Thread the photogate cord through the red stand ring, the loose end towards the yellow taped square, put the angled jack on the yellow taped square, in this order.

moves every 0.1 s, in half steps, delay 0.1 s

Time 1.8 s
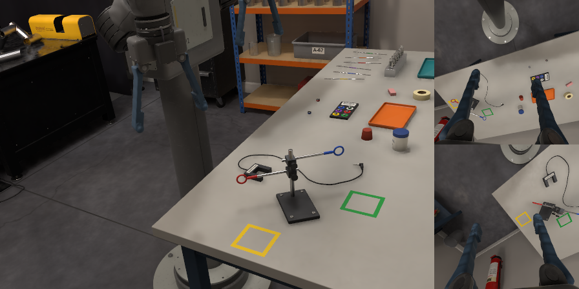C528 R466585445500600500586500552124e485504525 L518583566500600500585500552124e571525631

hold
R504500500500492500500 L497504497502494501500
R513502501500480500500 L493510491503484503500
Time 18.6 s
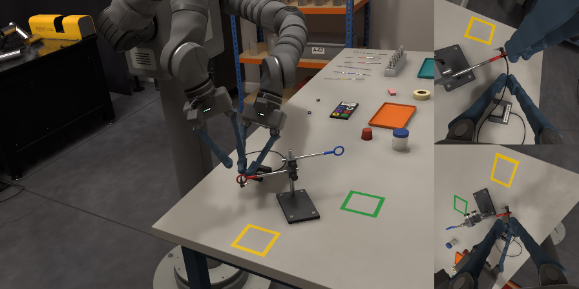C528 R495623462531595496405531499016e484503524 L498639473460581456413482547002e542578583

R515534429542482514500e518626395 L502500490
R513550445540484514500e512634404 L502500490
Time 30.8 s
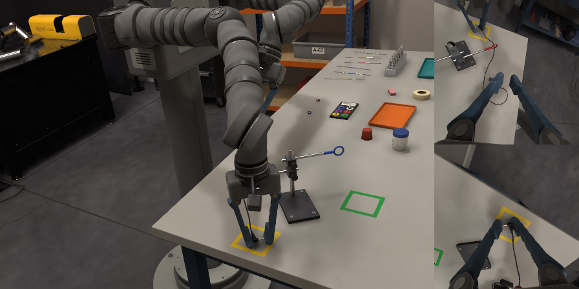C528 R503651426500600500401500485023e496557504 L501616491460581456413482547016e559564596

hold
R498502499
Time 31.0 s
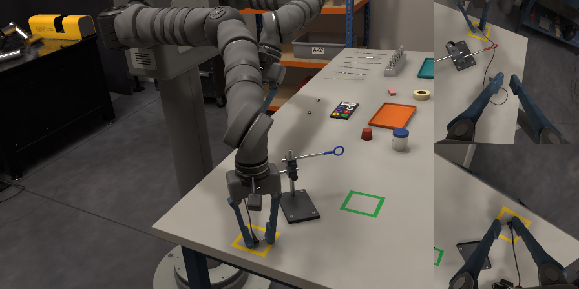C528 R504651427500600500401500484045e496557505 L501616491460581456413482547016e559564596

L500500500
hold
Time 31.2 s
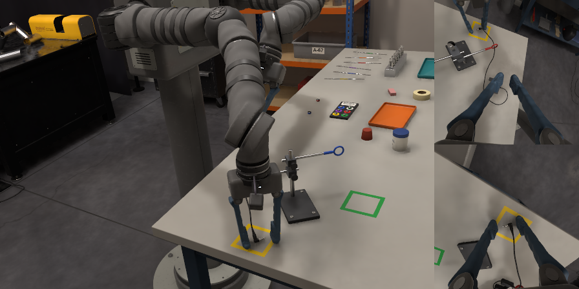C528 R503651427500600500401500485045e496557505 L501616491460581456413482547016e559564596

R496500499
R496492499
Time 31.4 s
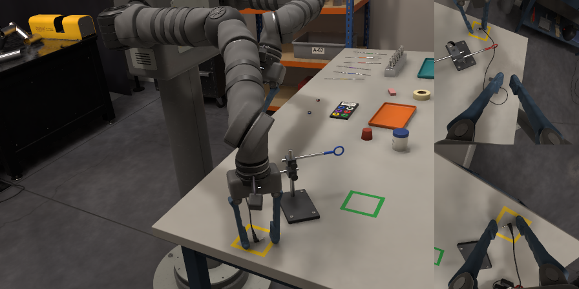C528 R503651427500600500401500485045e496557505 L501616491460581456413482547016e559564596

R498476499
R500452500e500464504
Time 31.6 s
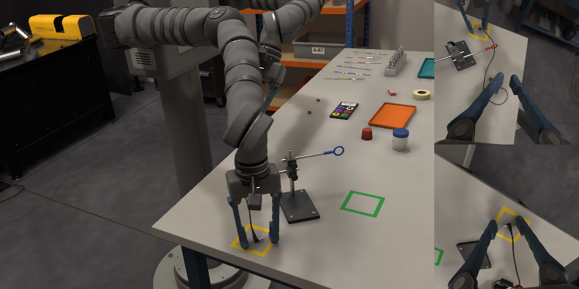C528 R503651426500600500401500485046e496557505 L501616491460581456413482547016e559564596

R502426501e500450506
R500404500e498438510
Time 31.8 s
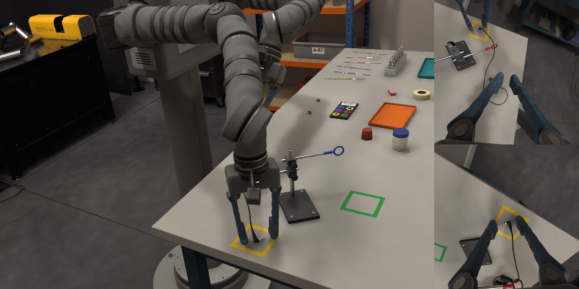C528 R503646426500600500401500485046e496555505 L501616491460581456413482547016e559564596

R500394500e497436512
R500394500e496440509
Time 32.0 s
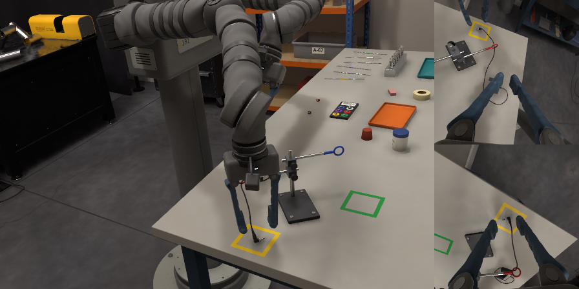C528 R503636426500600500401500485046e496547506 L501616491460581456413482547016e559564596

R500412500e493452506
R500436500e494466504
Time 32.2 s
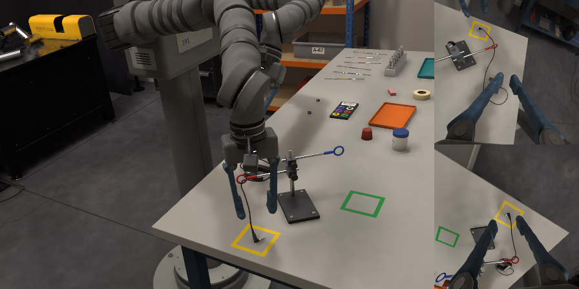C528 R503628426500600500401500485046e496542507 L501616491460581456413482547016e559564596

R500462500e496480500
hold
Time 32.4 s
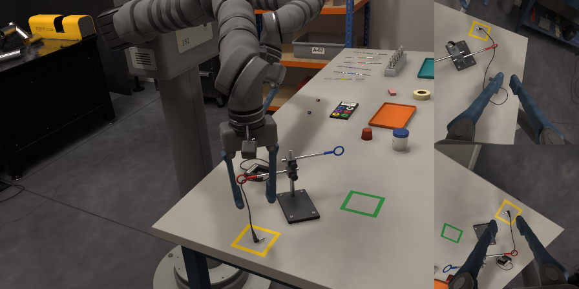C528 R503624426500600500401500485046e495541508 L501616491460581456413482547016e559564596

hold
hold
